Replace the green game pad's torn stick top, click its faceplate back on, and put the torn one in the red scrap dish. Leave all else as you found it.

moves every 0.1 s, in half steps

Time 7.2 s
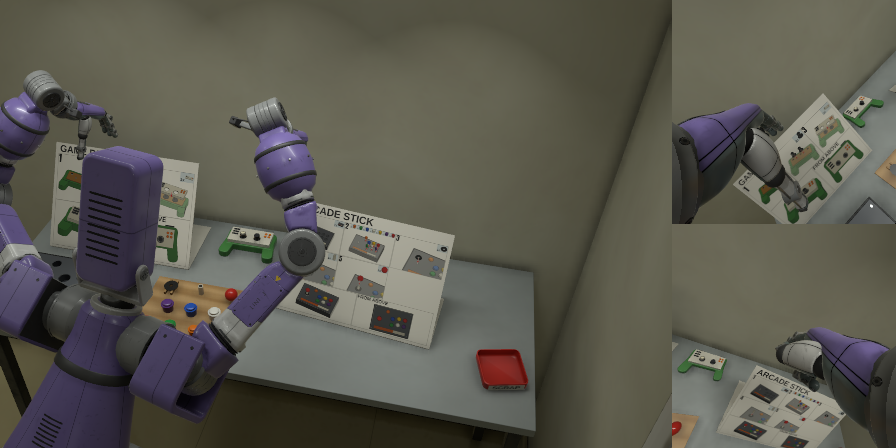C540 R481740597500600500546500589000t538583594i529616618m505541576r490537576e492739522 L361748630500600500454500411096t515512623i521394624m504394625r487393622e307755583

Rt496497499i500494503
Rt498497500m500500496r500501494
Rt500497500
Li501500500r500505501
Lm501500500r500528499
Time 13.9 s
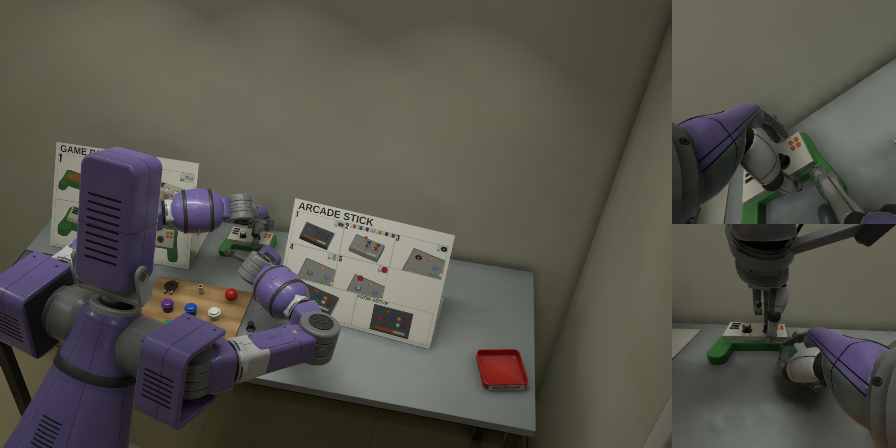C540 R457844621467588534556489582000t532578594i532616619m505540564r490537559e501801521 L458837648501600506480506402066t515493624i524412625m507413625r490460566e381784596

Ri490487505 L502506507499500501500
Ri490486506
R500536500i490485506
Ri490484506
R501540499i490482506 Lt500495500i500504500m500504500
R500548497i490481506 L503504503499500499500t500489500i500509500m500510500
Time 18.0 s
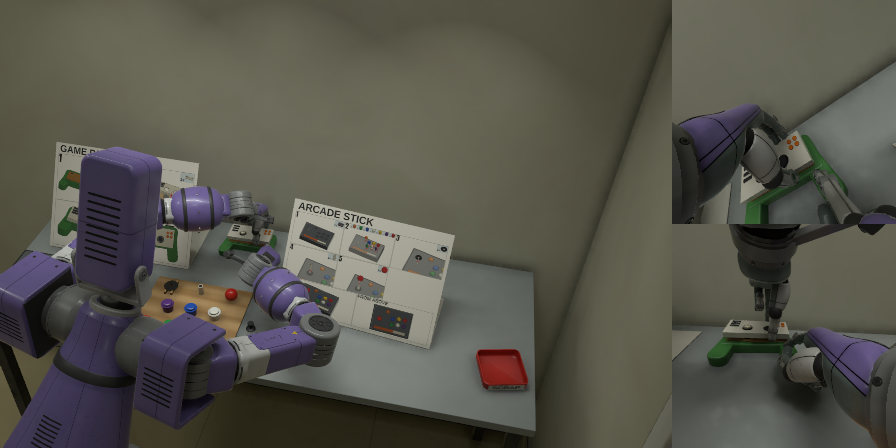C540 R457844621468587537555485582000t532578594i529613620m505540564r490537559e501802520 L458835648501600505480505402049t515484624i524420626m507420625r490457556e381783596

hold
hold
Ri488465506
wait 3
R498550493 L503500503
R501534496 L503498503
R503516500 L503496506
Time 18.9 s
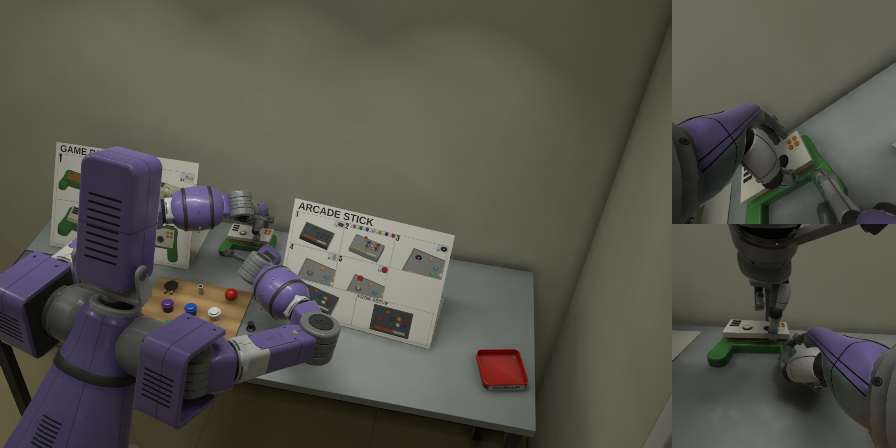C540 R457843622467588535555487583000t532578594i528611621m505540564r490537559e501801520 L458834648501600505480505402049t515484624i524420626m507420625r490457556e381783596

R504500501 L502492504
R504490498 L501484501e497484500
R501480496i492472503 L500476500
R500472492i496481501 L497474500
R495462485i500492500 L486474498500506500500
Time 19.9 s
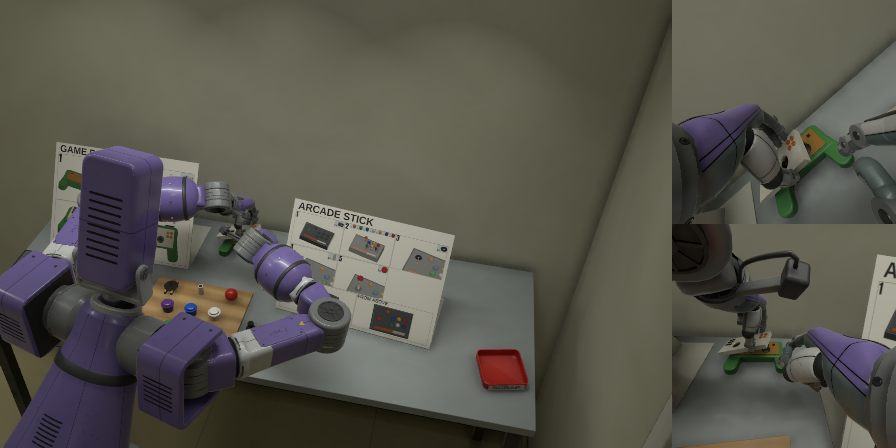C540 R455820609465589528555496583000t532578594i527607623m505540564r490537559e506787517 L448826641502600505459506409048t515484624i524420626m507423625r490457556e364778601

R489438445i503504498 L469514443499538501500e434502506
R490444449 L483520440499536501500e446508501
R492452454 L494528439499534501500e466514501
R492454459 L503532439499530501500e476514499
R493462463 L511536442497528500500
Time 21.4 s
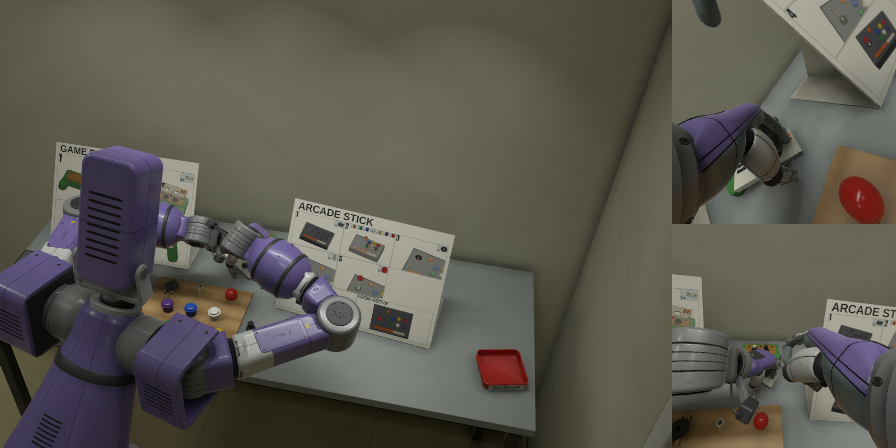C540 R452801591465590528555496583000t532578594i529610621m505540564r490537559e511776509 L449840615504600505423506436037t515481625i524426626m506431624r490460566e353786601

Lt500497499i500503500m500491503
L500500503t500501500i500499500m500486503
L500488503t500508500i500491500m500479502
L499478510500498503500t500514500i500486500m500473500
L498476520504496507500t500514500i500486500m500485498
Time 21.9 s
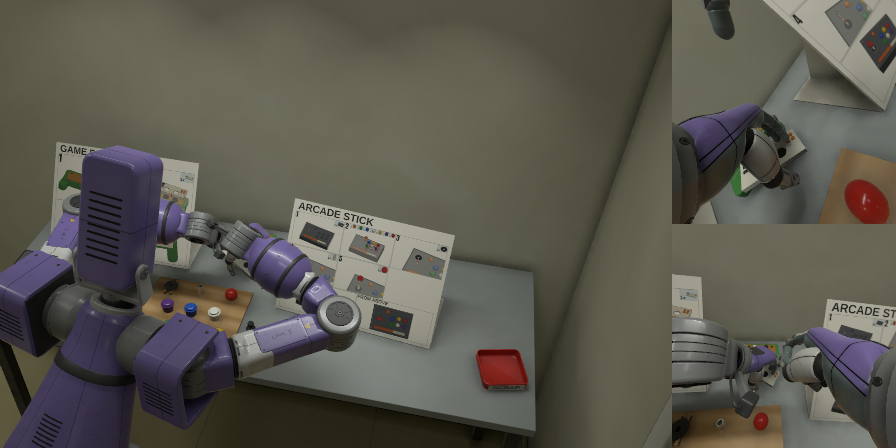C540 R452801592465590528555496583000t532578594i529610621m505540564r490537559e511776509 L449837616503600505423505436055t515486625i524420626m507410627r490460566e353784602

L498482528509494508500m500499499
L498490531510492510500m500506500
R500500500 L497496533509492511500m500506500
L496498527507494510500
L498500523507496507500e514488500
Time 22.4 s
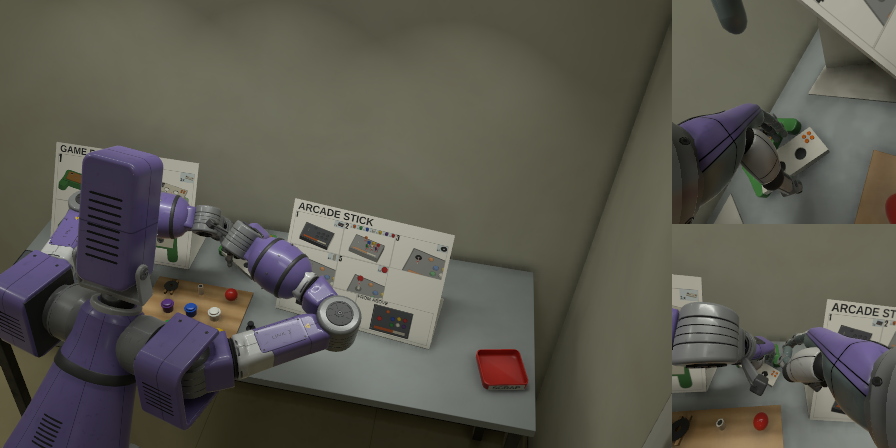C540 R452801591465590528555496583000t532578594i529610621m505540564r490537559e511776509 L448835625493599512427503431069t515495625i524411626m507410625r490460566e357781602

L499500518506496506500m500501500
L500500511504498504500
hold
hold
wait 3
L499498499
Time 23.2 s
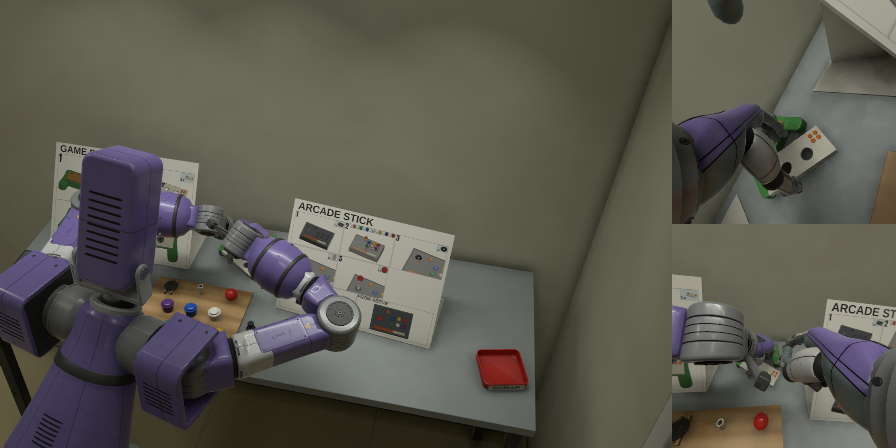C540 R452801591465590528555496583000t532578594i529610621m505540564r490537559e511776509 L448835627490598515428503431069t515495625i524411626m507411625r490460566e359780602

L497496497
hold
hold
hold
L501510501500496500500
L503520503500494500500
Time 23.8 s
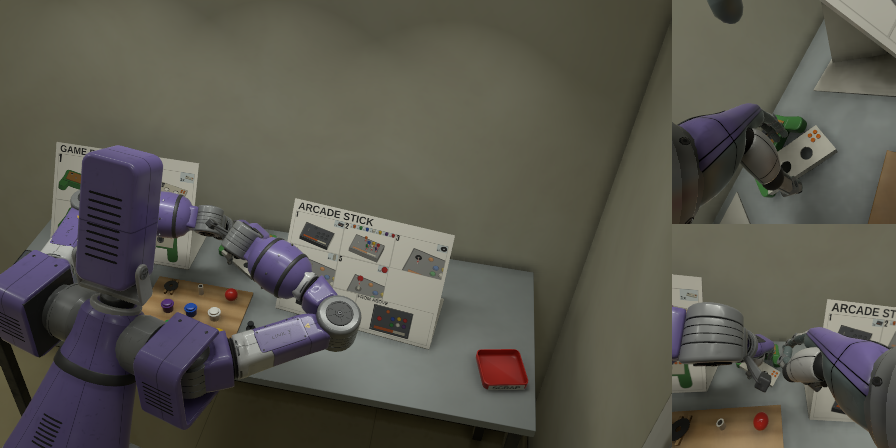C540 R452801591465590528555496583000t532578594i529610621m505540564r490537559e511776509 L447835626490598515429504430069t515495625i524411626m507411625r490460566e359780602

L503524506500492500500
L503522506501492501500
L502518504
L501516501500496500500
hold
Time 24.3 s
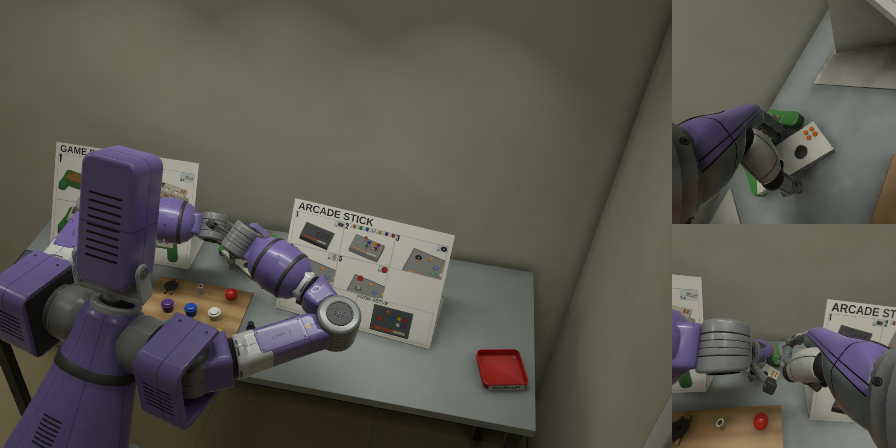C540 R452801591465590528555496583000t532578594i529610621m505540564r490537559e511776509 L448840628489598514433503426069t515495625i524411626m507411625r490460566e361783601

hold
hold
Lt500496500i500505500m500506500
Lt500491500i500510500m500511500
Lt500490500i500511500m500512500
Lt500490500i500511500m500512500
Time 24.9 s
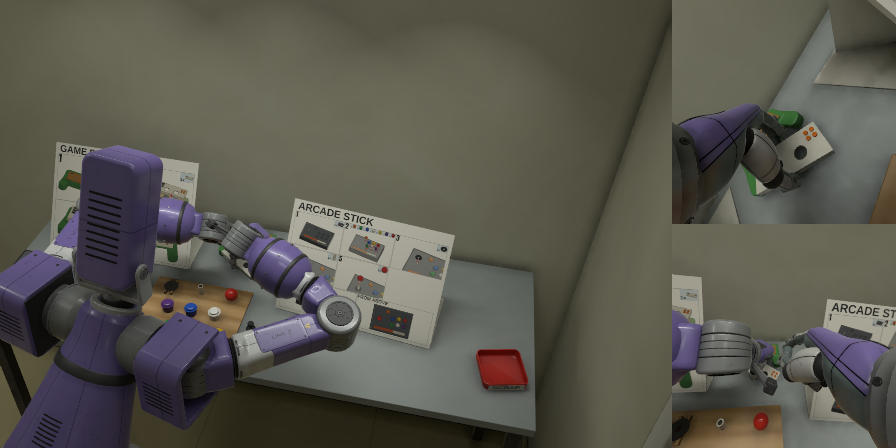C540 R452801591465590528555496583000t532578594i529610621m505540564r490537559e511776509 L448840627489598514433503426053t515489625i524420626m507421626r490460566e361783601

Lt500501500i499500500m500501500
Lt501484498i499506499m499506498r500500498
Lt503466492i498513497m499513495r500500497
Lt504455486i498520495m499520493
Lt503458487r500500497
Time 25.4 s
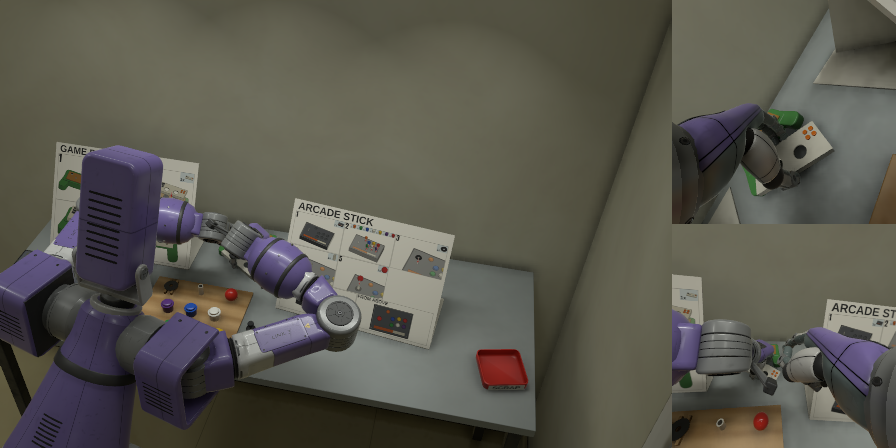C540 R452801591465590528555496583000t532578594i529610621m505540564r490537559e511776509 L448840628489598514433503426050t516486624i523421625m506421625r490460564e361783601

Lt503456486i498525495m500524493r500500497
hold
Lr500500497
hold
L500494500t503455485r500499497
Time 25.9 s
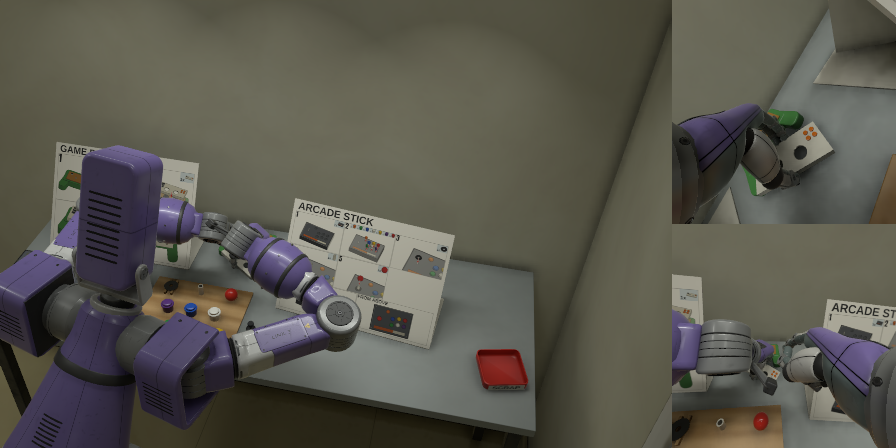C540 R452801591465590528555496583000t532578594i529610621m505540564r490537559e511776509 L448840627489598514433503426049t515486625i523422626m507422625r490460559e361783601

L500484500
L497476494497504497500
L494478486493508493500i498523494r500499498
L491484480490510490500
L490490479487512490500
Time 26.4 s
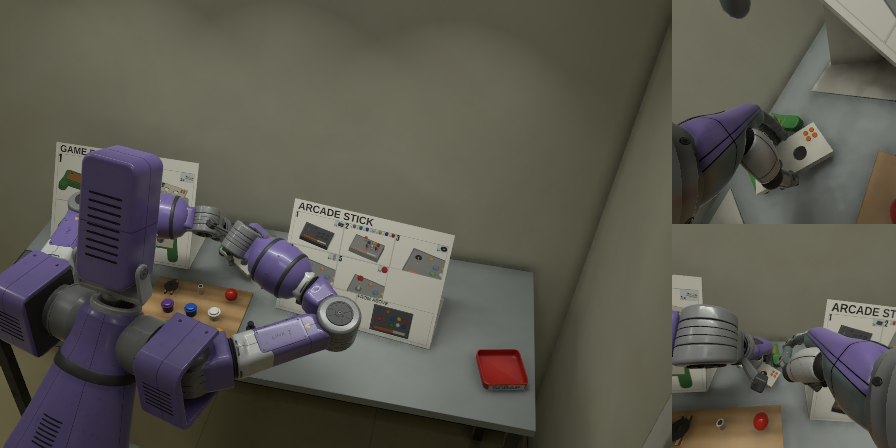C540 R452801591465590528555496583000t532578594i529610621m505540564r490537559e511776509 L447835624495599509429503430049t514487625i524422625m507422625r490458556e357782602

L491494480488510492500t505455485i498523495r500499499
L491496483491508492500e475498501
L494498486493508493500e477498501
L494500489493506493500e482502499
L496500493496504496500
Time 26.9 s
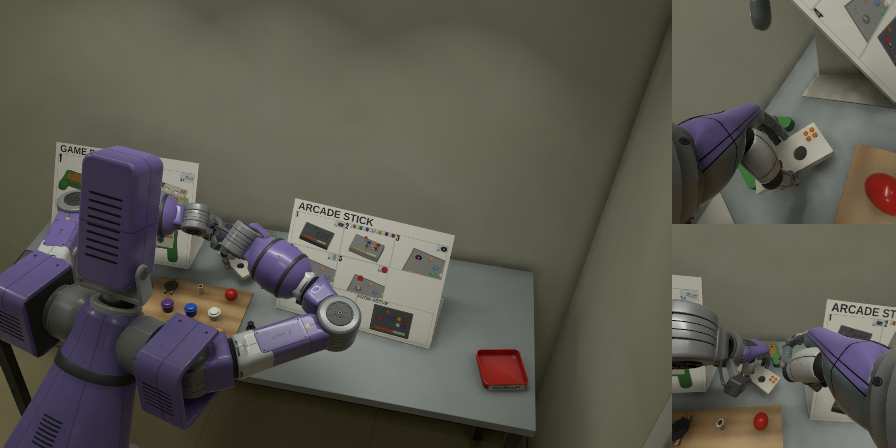C540 R452801591465590528555496583000t532578594i529610621m505540564r490537559e511776509 L445835620502600502424503435049t514486625i524422625m507422625r490457555e350782602

hold
hold
hold
L503514500499498501500
L503528500497496500500
L503536500
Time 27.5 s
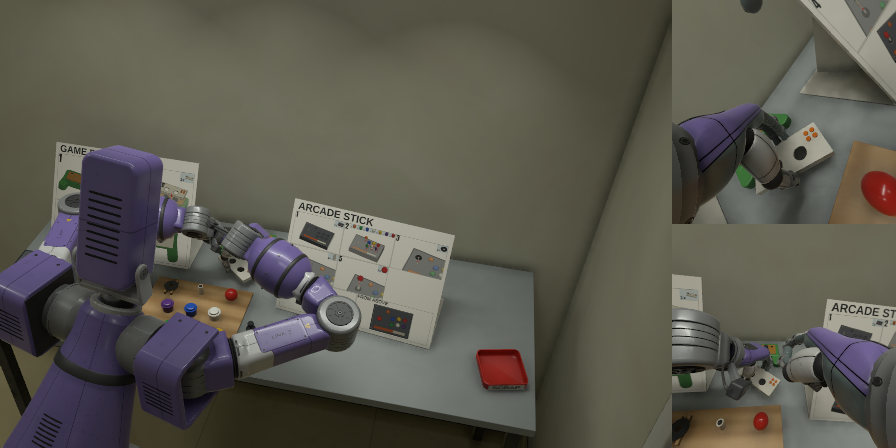C540 R452801591465590528555496583000t532578594i529610621m505540564r490537559e511776509 L445838620502600501425502434049t514486625i524422625m507422625r490457555e350784601

L501532499499498501500
L501524499
L500518500t506455485m498524492
hold
hold
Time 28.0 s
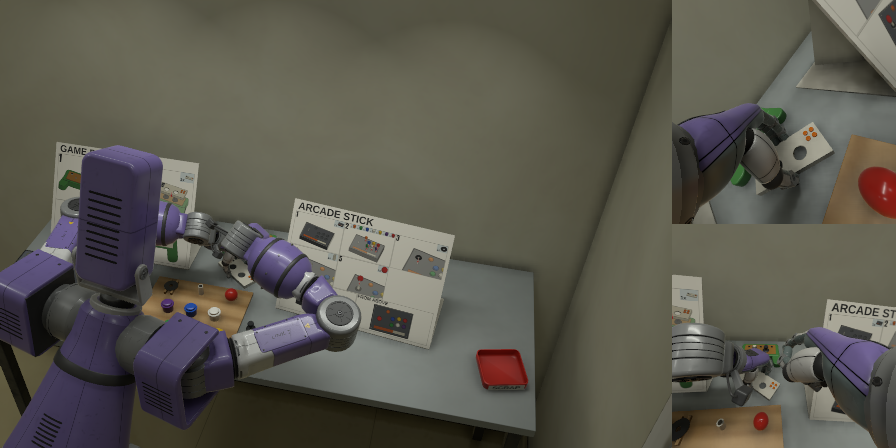C540 R452801591465590528555496583000t532578594i529610621m505540564r490537559e511776509 L446843620501600500425501433049t514486625i524422625m506422625r490457555e351787601

L500504500
hold
Lt504465491i499518497m500518495
Lt501488499i500506500m500506499
L500502500t500501500i500499500m500499500
Lt500501500i500499500
L499500499t500501500i500498500m500498500
Lt500502500i500498500m500498500
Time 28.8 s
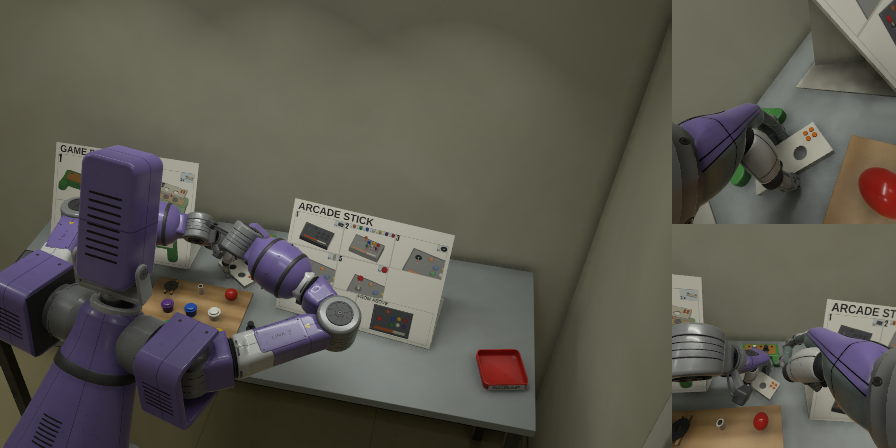C540 R452801591465590528555496583000t532578594i529610621m505540564r490537559e511776509 L446843620501600500425501433054t515489625i524420626m506420626r490457555e351787601

L500496500t500506500i500495500m500495500r500501502
L500488500t500510499i500490499m500488499r500501505
L500478500t500507500i500492500m500491500r500501506
L500472500t500502500i500497500m500497500r500501505
L500470500t500498500r500501505e500478503
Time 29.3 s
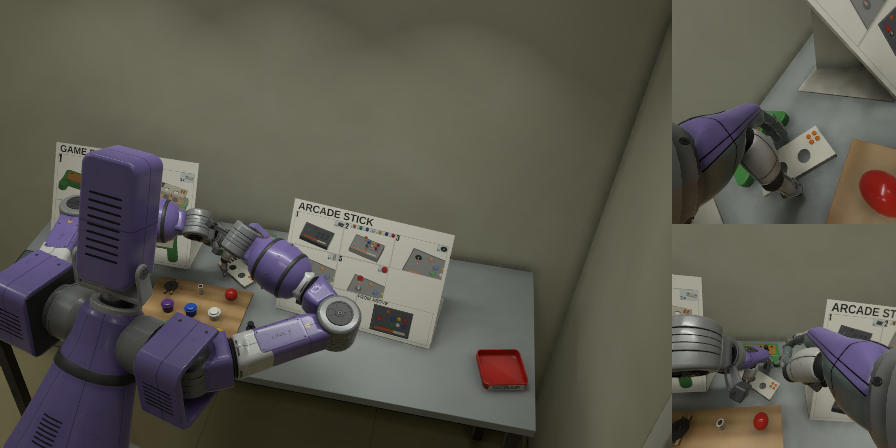C540 R452801591465590528555496583000t532578594i529610621m505540564r490537559e511776509 L445839620501600500425501433072t515498624i524410626m506410625r490459561e351785601

L501474501r500501504
L500482500r500501503
hold
L500498500r500500501
hold
hold
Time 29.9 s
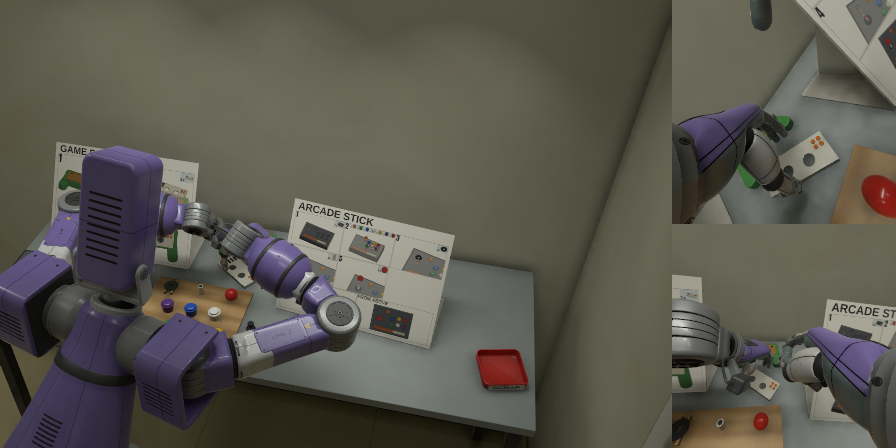C540 R452801591465590528555496583000t532578594i529610621m505540564r490537559e511776509 L445835620501600500425501433068t515495624i524412626m506412626r490460566e351782602

Lt501499500i500499500
Lt517490501i500491498m501496500r500500501
Lt543469495i501477494m500484500r500501516
Lt555445479i502459483m499456492r497475548
Lt539428461i502460479m498447483r493424548
Lt498426453i502470479m498458481r493402519
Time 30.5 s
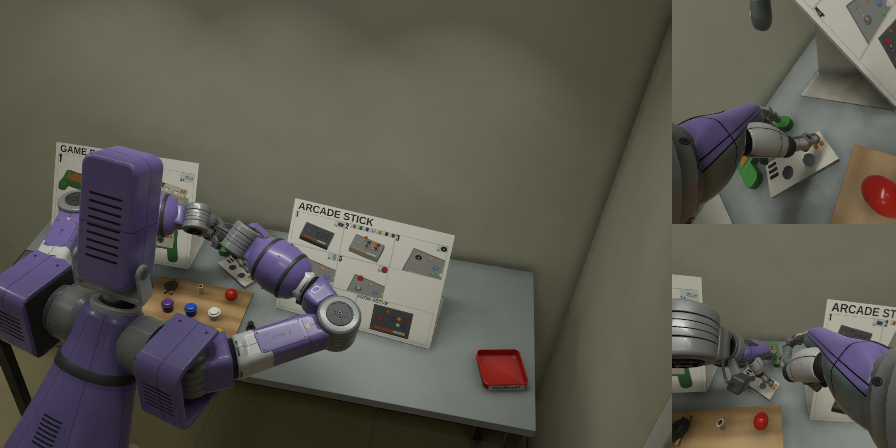C540 R452801591465590528555496583000t532578594i529610621m505540564r490537559e511776509 L446835620501600500425501433058t573445607i526373612m505371620r487438614e351782602

Lt483450466i501486488m499480487r496422488
Lt484477484m500493493
Lt494497499i500502503m500507505
Lt497508510i502509509m500553520r501519512
Lt491515516i502522517m501599497r504575513
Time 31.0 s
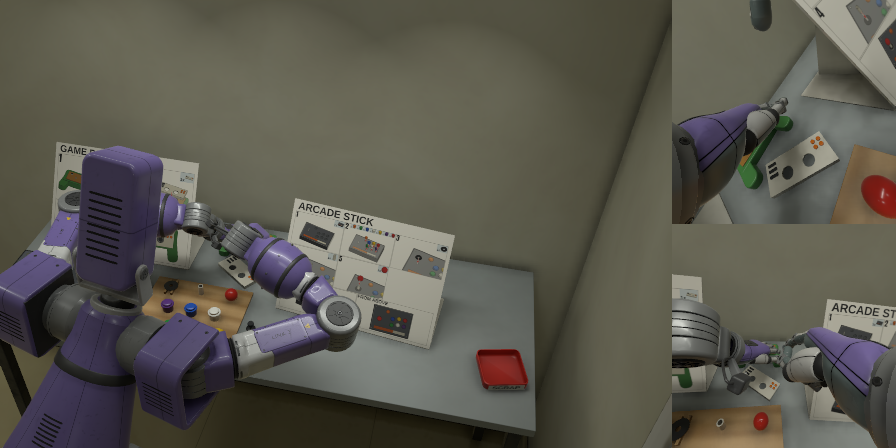C540 R452801591465590528555496583000t532578594i529610621m505540564r490537559e511776509 L446835620501600500425501433025t557398576i527361601m504356610r483361602e351782602

Lt482520516i502524516m501596456r507600476
Lt478517511i501519511m499556439r506576442
Lt484509505i500512506
Lt494504501
Lt499503500m500499496
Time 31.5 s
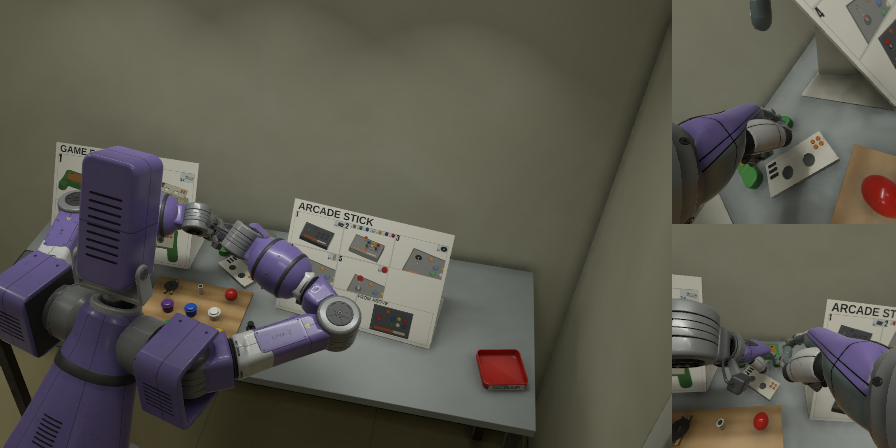C540 R452801591465590528555496583000t532578594i529610621m505540564r490537559e511776509 L445835620501600500425501433000t533419595i529389621m505460566r490462561e351782602

Lt500503501r500500498
Rt500493508i498500501m500500501 Lt499502500
Rt497472524i493498502m501501503r500501501 Lt499501500
Rt490442531i490497502m501501505r500502503
Rt487427523i491496502m501502508r500502506
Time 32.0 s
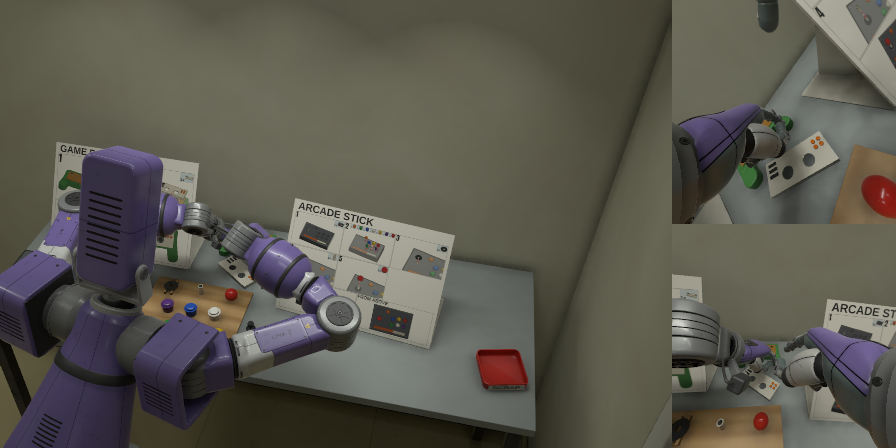C540 R452801591465590528555496583006t530554617i523609623m506541566r490538560e511776509 L445835620501600500425501433000t533422594i529390621m505459564r490462559e351782602

Rt486436507i493497501r500502506
Rt490460497m500502505
hold
Rt498493498
Rt499505501i499497501 L499498501500498500500
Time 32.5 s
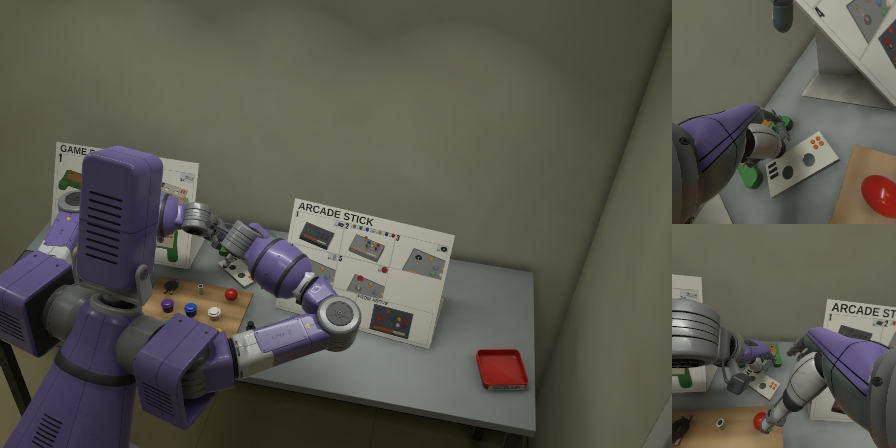C540 R452801591465590528555496583071t515489623i516606624m506543574r490540566e511776509 L445835620501600500425501433000t533422594i529390621m505459564r490462559e351782602

Rt500512501i499492502 L493492504500492500500
Rt500515501i500489502 L485484507500486503500
Rt500511500i500488501 L475480512500480503500
R500500503t500510500i500489500 L469480515500474503500
R502496521499498499500t500512500i500490500 L466482518499470504500
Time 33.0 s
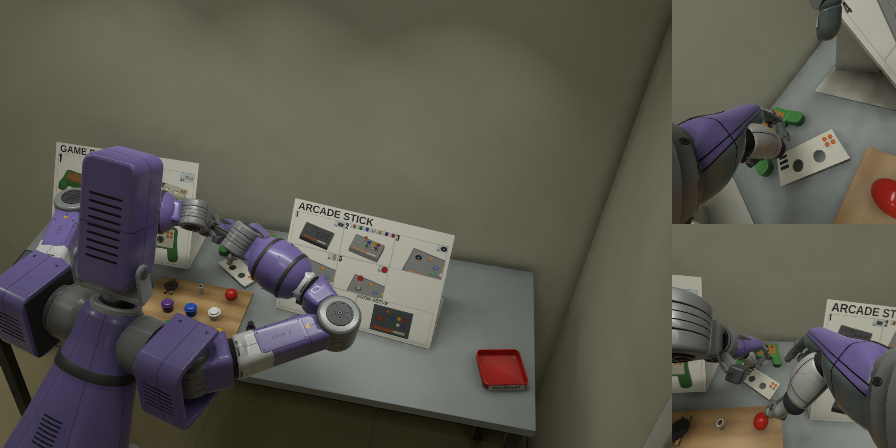C540 R452801591465590528555496583049t515504625i515592626m506543574r490540566e511776509 L441832622500600500434500425000t533422594i529390621m505459564r490462559e349780602

R505492541500494497500t500513500i500490500 L466486518497470506500
R506498561498490496500t500511500i500490500 L466490518499470504500
R505506576498488493500t500509500i500490500 L469492515499472504500
R505514593498484493500t500508500i500489500 L472494515499476504500e497488500
R504520606497482492500t500499499i500497499 L475496512500478503500e500488500
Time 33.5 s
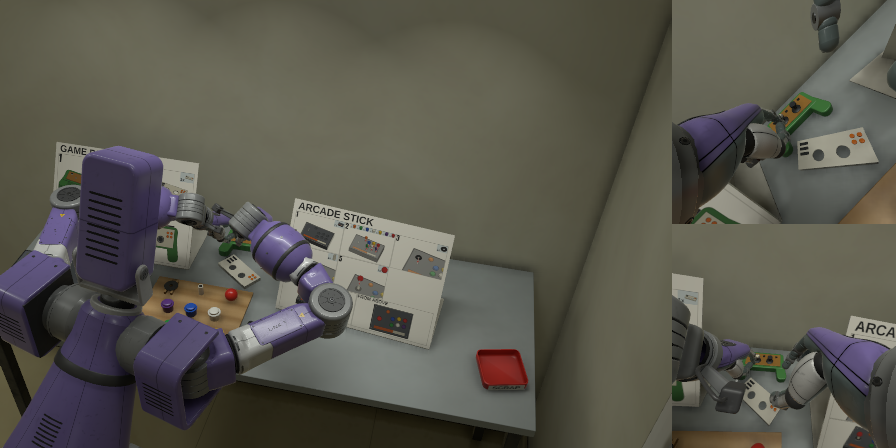C540 R453801609467592522547495588023t515521625i515575626m506543574r490540566e506776519 L432828626496600498458497409000t533422594i529390621m505459564r490462559e347778602

R501528609497478492500t500503499i500494499m500500498r500500498 L479500510500482503500
R495532606497476489500t500503500i500495500m500500501r499500500 L483504509499486501500
R492538601497476489500t500503500i500496500m500501500 L487510507499488501500
R488542594497476489500t500503500i500496500m500500499r500500498 L490514504499492501500
R485546580497476489500t500499500i500499500m500500501r500500501
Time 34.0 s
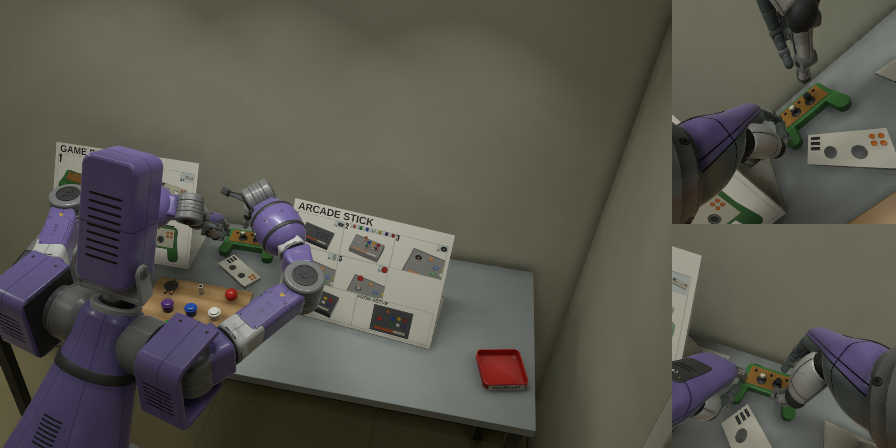C540 R452810636471595510526497597017t515525624i515569625m506544573r490540565e490778538 L428830628495600497471495405000t533422594i529390621m505459564r490462559e347778602

R482548568497476489500t500503499i500496499m500500499r500500499
R480548550498480490500t500501500i499500500m500500502r500500502
R480550536497482492500t500503499i500497499m500501500r500501500
R483546520497486494500t500502500i500497500m500500498r500501498
R486542512498490496500t500499500i500501500m500500501r500500501
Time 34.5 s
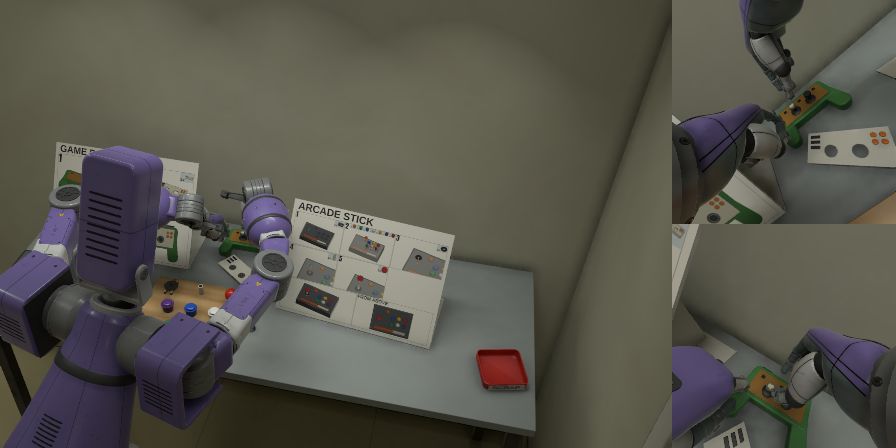C540 R448823648478597502507500600013t515527624i515566625m506544573r490541565e473782549 L427830628495600497471495405000t533422594i529390621m505459564r490462559e347778602

R492534506r500499501
R494526503t500498501
hold
R500506500
hold
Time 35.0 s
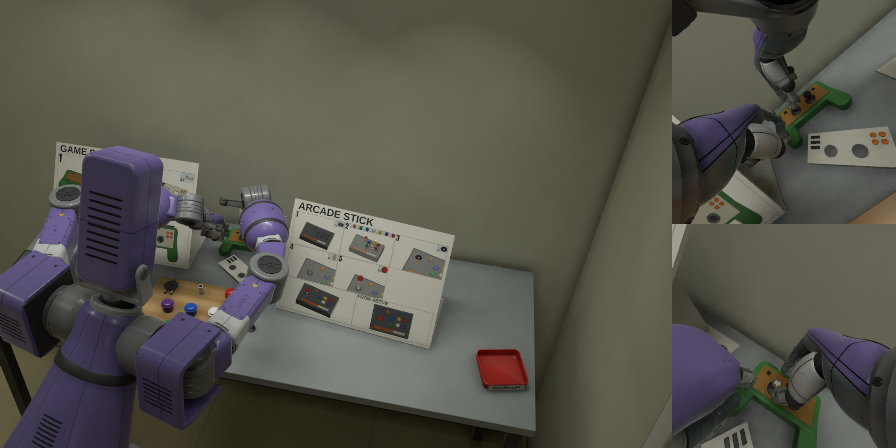C540 R447829648479598501505500600015t515525625i515568625m506543575r490540566e471785550 L428830628495600497471495405000t533422594i529390621m505459564r490462559e347778602

hold
R500502500500498500500 L499512501
R500506500 L499522501501498501500
R499510501 L499526501
R499512501 L500526500
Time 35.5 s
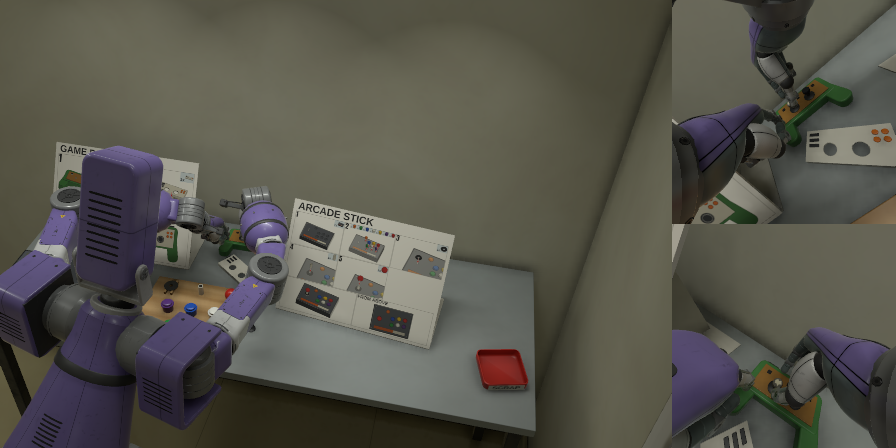C540 R447830649479598501504500600015t515525625i515568625m506543575r490540566e470785550 L427834629494600497472496404000t533422594i529390621m505459564r490462559e347780602

R499514501 L500524500
R500514500 L500518500
R500512500 L500516497
R500512500 L497516494
R499512501 L497524492
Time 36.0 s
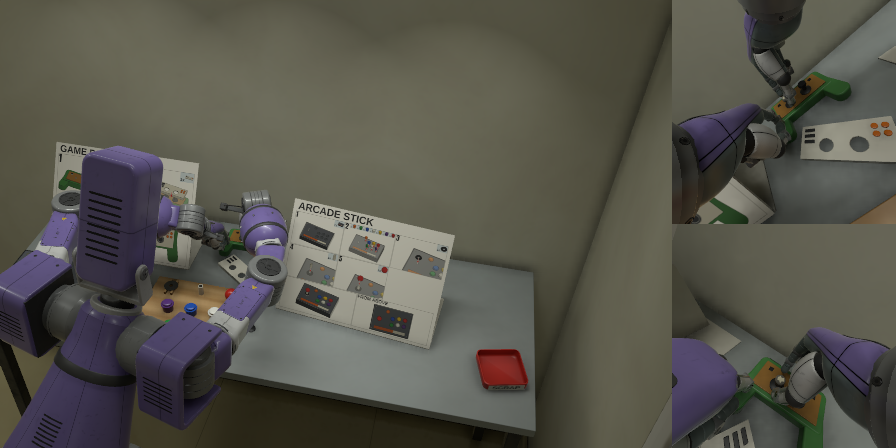C540 R446833649479598501504500600015t515525625i515568625m506543575r490540566e470787550 L427838628495600498471496404000t533422594i528390621m505459564r490462559e347783601

R499510501499500499500 L496532490
R500508503 L496540490e499512499
R503510503 L494546492i502505502e501512499
R503510503 L494548492e506510500
R504510504500500500500 L494548494i503507503e506514500
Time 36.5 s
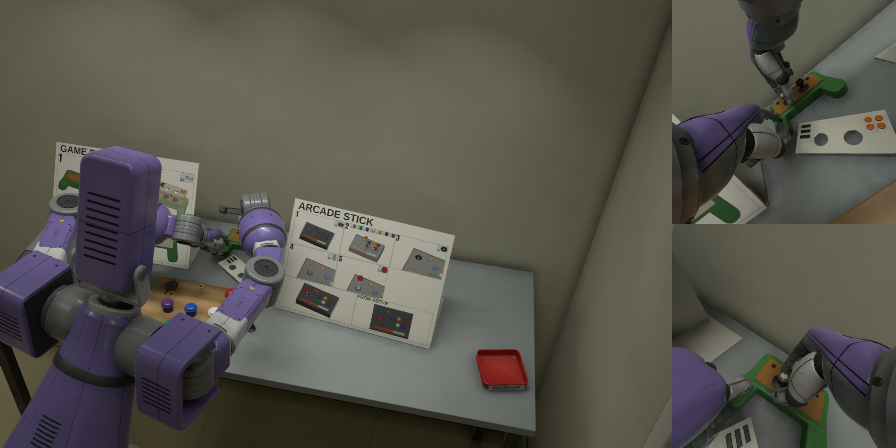C540 R446835648479598501504500600015t515525625i515568625m506543575r490540566e469788551 L427841626498600504472503404000t533422594i527381617m505459564r490462559e345784601

L496544499i503510504
Li504512505
Li504514506
Li504516507
Li504518507
Li504519507
R502506507 Li504520508
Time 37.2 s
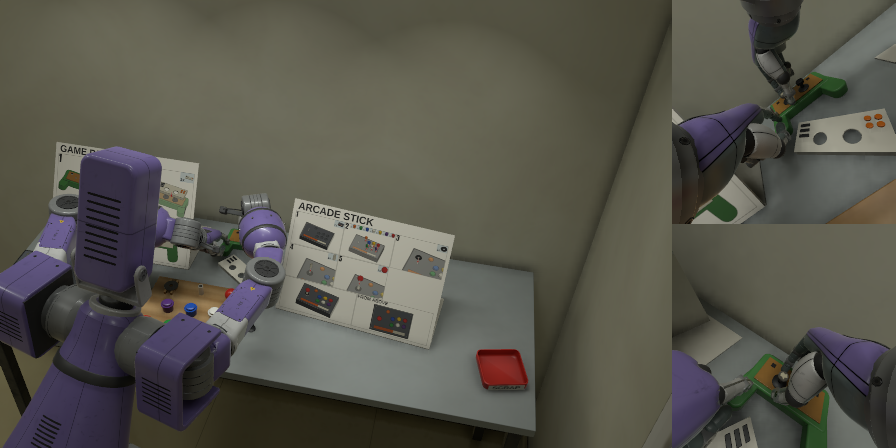C540 R446836648479598501504500600015t515525625i515568625m506543575r490540566e469788550 L427841626500600506472505404000t533422594i528381617m505459564r490462559e345785601

R503508508 Li504521508
R503506508 Li504522508
Li504522508
Li504523508
Li504524508
Rt500503500 Li503527508
